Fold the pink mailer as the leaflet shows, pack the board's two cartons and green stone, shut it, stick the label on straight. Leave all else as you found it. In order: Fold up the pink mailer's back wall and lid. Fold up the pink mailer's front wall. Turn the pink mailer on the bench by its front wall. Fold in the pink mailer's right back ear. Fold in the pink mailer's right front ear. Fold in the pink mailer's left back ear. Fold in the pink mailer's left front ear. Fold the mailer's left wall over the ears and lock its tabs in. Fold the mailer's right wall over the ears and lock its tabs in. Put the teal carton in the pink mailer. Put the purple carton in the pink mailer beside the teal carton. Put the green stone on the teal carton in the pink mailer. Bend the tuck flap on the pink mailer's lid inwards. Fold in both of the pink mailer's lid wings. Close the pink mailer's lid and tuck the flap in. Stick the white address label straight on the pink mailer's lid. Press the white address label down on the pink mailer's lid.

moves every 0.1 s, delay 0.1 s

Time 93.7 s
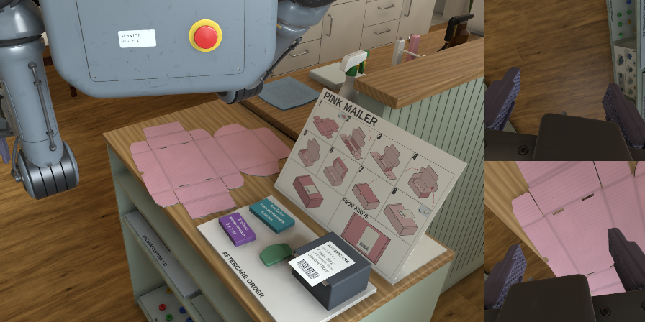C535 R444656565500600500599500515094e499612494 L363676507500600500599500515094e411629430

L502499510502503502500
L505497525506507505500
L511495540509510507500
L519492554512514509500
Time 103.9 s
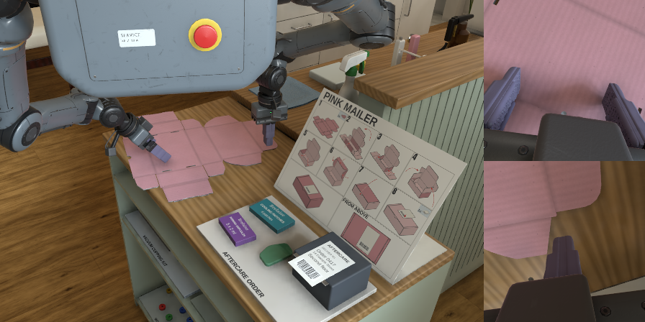C535 R522692551500600500594500533000e573588512 L440699553551579534555500417094e384622460

hold
R501500500
R501502500
R500510500
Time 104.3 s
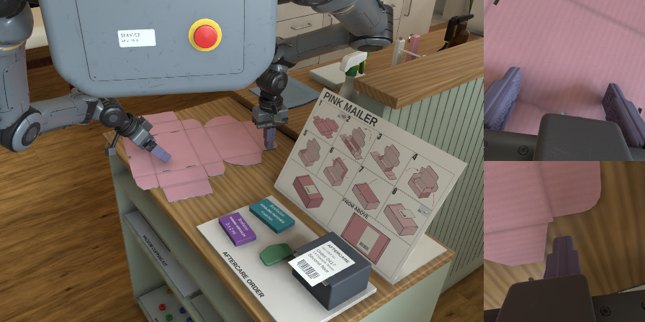C535 R522694552500600500594500533000e573589511 L440699553551579533555500417094e384622460

R498518499
R498517499
R498512499
R498506499
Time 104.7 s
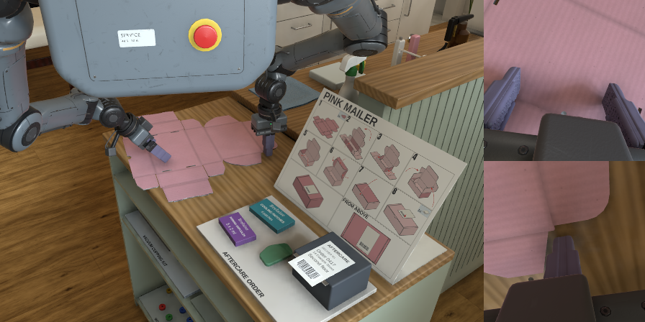C535 R522701552500600500594500533000e570591511 L440699553551579534555500417094e384622460

R495502498
R495500498
R495499498
R497494498
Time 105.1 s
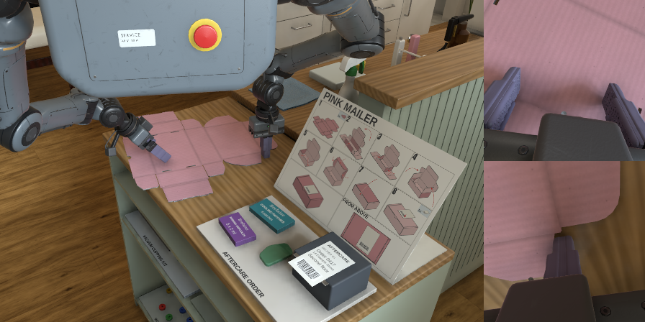C535 R520702551500600500594499533000e569592511 L440699553551579533555500417094e384622460

R497488498
R497483499
R496479499
R494476498
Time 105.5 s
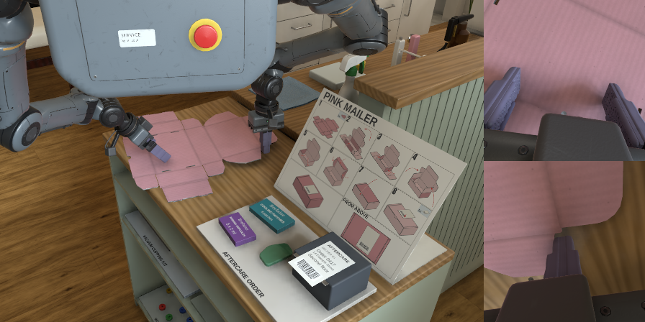C535 R519696551501600500595499533000e570591511 L440699553551580533555500417094e384622460

R492473497
R490471497
R487470496e502489507
R484469495e500486510
